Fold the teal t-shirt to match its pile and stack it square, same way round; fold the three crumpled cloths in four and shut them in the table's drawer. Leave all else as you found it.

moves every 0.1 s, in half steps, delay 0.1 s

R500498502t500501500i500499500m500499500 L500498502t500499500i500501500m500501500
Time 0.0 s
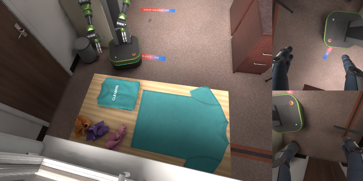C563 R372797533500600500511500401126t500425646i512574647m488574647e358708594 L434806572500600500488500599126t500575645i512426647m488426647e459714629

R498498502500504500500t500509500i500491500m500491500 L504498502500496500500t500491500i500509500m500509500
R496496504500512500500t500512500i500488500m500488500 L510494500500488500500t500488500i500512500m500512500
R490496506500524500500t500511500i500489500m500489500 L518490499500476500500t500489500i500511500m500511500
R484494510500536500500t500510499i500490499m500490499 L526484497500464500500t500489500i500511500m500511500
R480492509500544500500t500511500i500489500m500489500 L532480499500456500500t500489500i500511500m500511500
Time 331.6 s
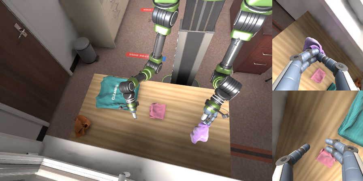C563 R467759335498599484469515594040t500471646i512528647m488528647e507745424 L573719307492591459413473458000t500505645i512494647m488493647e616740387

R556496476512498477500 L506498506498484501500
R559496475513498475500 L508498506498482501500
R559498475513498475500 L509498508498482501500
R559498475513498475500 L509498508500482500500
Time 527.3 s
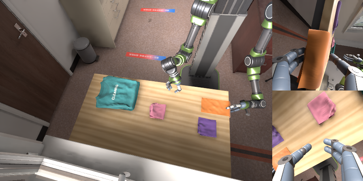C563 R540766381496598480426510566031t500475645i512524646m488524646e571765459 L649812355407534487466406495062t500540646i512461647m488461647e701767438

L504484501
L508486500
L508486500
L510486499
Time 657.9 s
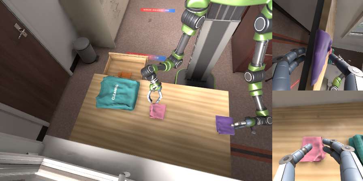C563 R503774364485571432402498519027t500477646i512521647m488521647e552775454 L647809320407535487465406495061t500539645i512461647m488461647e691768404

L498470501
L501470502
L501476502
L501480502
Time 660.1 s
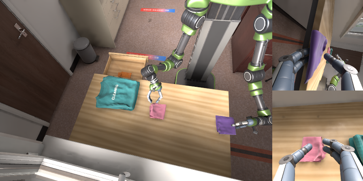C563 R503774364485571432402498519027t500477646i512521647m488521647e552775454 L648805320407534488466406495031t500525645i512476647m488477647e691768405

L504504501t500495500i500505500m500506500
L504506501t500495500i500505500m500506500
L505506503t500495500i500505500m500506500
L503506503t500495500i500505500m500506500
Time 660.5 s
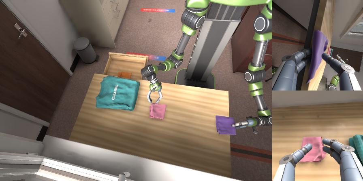C563 R503774364485571432402498519027t500477646i512521647m488521647e552775454 L648806320407534488466406495019t500519645i512482647m488484647e691768405

L503504503t500495500i500505500m500506500
L504506501t500495500i500505500m500506500
L504506501t500495500i500505500m500506500
L504506501t500495500i500505500m500506500
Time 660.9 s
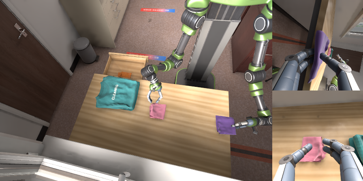C563 R503774364485571432402498519027t500477646i512521647m488521647e552775454 L649807320407534488466406495007t500513646i512487647m488491647e691768404

Lt500495500i500506500m500507499
Lt500494500i500506500m500507499
Lt500498499i500507499m500507499
Li500508499
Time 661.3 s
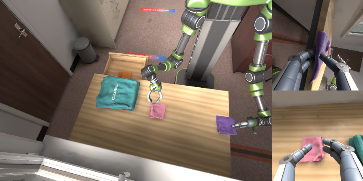C563 R503774364485571432402498519027t500477646i512521647m488521647e552775454 L649808320407534488466406495001t500511647i512491648m488494648e692767403

Li500508498m500504498
Lt500493498i500504498m500506497
Lt500487495i500507496m500510495
Lt500482492i500511494m500514493
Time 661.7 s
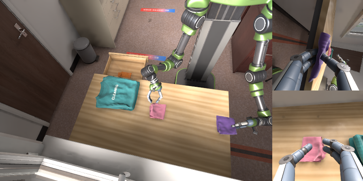C563 R503774364485571432402498519027t500477646i512521647m488521647e552775454 L649808320407534488466406495000t500512647i512495647m488496648e692767403

Lt500482491i500512494m500515493
hold
hold
hold
L499492503498500494500
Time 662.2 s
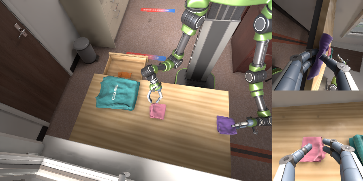C563 R503774364485571432402498519027t500477646i512521647m488521647e552775454 L649808320407534488466406495000t500510646i512495647m488496648e692767403

L499482503496500489500
L495470504493500479500
L493460504493498473500
L489454506493498471500
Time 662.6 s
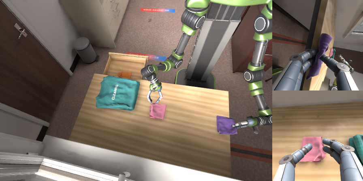C563 R503774364485571432402498519027t500477646i512521647m488521647e552775454 L649806320410541487459409497000t500510646i512495647m488496648e691769406

L487450506493498471500
L485454507492500469500
L485458507492500469500
L483462507492500469500
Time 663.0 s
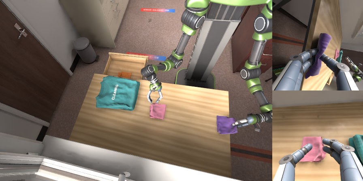C563 R503774364485571432402498519027t500477646i512521647m488521647e552775454 L647798320418556485444417500000t500510646i512495647m488496648e689772413

L482462510492500469500
L480460509494500468500
L480460509493500466500
L478460509493500466500
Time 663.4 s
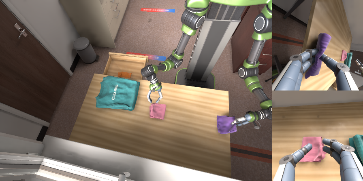C563 R503774364485571432402498519027t500477646i512521647m488521647e552775454 L644793322430569482429429503000t500510646i512495647m488496648e686774417

L478460511492500467500
L478460511492500469500
L478460511492500469500
L478460511494500468500
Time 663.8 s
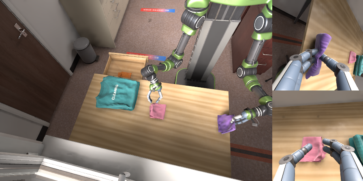C563 R503774364485571432402498519027t500477646i512521647m488521647e552775454 L640787323444580479417444506000t500510646i512495647m488496648e684774417

L476460512494500468500
L475460514493500466500
L475460514492500467500
L476462516492500467500
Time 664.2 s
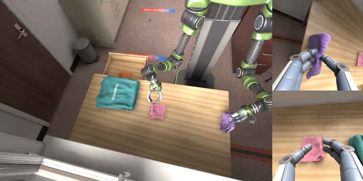C563 R503774364485571432402498519027t500477646i512521647m488521647e552775454 L637780325461589475408461508000t500510646i512495647m488495648e681773416

L476462516492500469500
L476462516494500468500
L476460516494500468500
L476462516493500466500
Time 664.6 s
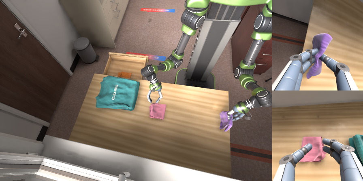C563 R503774364485571432402498519027t500477646i512521647m488521647e552775454 L633774327478593472403479509000t500510646i512495647m488495648e677772414

L476462516492500469500
L479468513493500473500
L483474512495500478500
hold
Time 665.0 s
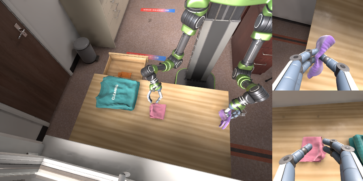C563 R503774364485571432402498519027t500477646i512521647m488521647e552775454 L629769329494594468400497509000t500510646i512495647m488495648e671770410

L497492505
L501496502499500498500
hold
hold
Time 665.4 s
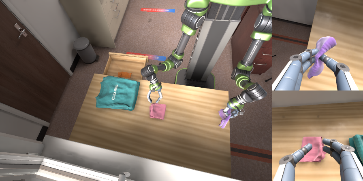C563 R503774364485571432402498519027t500477646i512521647m488521647e552775454 L628767330498594467400501509000t500510646i512495647m488495648e669769409

hold
hold
hold
L503500501
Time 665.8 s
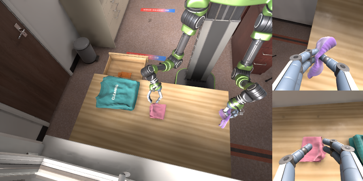C563 R503774364485571432402498519027t500477646i512521647m488521647e552775454 L628767330498594467400502509000t500510646i512495647m488495648e669769409

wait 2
L503500501
hold
B499497500
B496492500
L501498502 B493487500
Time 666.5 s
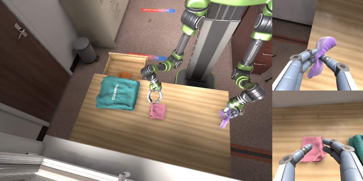C563 R503774364485571432402498519027t500477646i512521647m488521647e552775454 L628768329498594467400502509000t500510646i512495647m488495648e669769409

B491482500
B489477501
B486472501
B484468501
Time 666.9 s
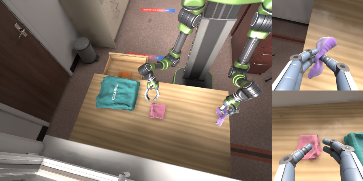C563 R498774369485571432402498519027t500477646i512521647m488521647e546775459 L623768334498594467400501509000t500510646i512495647m488495648e663769414

B482463500
B480459501
B477455501
B476451501
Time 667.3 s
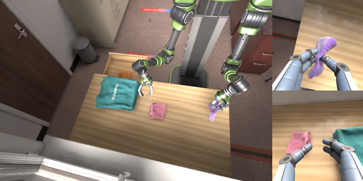C563 R485774378485572432402498519027t500477646i512521647m488521647e534775469 L610768344498594467400501509000t500510646i512495647m488495648e650769424

B474447501
B472444501
B470442501
B470439501
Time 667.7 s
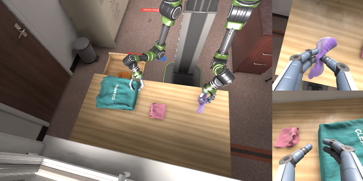C563 R467774393486572432402498518027t500477646i512521647m488521647e515775484 L592768359499594467400502509000t500510646i512495647m488495648e632769439

B469436502
B468434502
B466432502
B465431501
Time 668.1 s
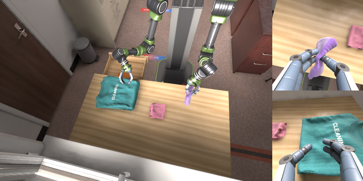C563 R445774410486571431402498518027t500477646i512521647m488521647e493775501 L571768377499594467400502508000t500510646i512495647m488495648e610769458

B465429501
B465429501
B465429502
B465429502
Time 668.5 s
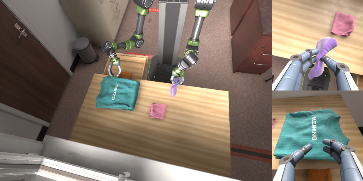C563 R420774430486571431402498518027t500477646i512521647m488521647e468775521 L546768397499594467400502508000t500510646i512495647m488495648e585769478

B465429502
B465430501
B466431501
B467433501
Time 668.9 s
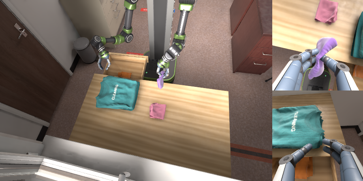C563 R395774449487571431401498517027t500477646i512521647m488521647e443775541 L521768417499594467400502508000t500510646i512495647m488495648e560769498

B467435502
B468437501
B470439501
B472442501
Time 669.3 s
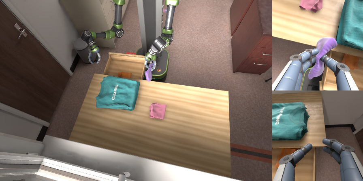C563 R372774467487571431401498517027t500477646i512521647m488521647e419775559 L498768436499594467400502507000t500510646i512495647m488495648e537769517

B473445502
B474448501
B476452501
B478456501
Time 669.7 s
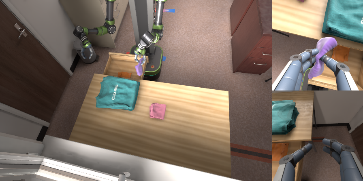C563 R352774482487571431401498516027t500477646i512521647m488521647e399775574 L478768451499594467400502507000t500510646i512495647m488495648e517769532

B480460501
B482464501
B485469500
B487474500
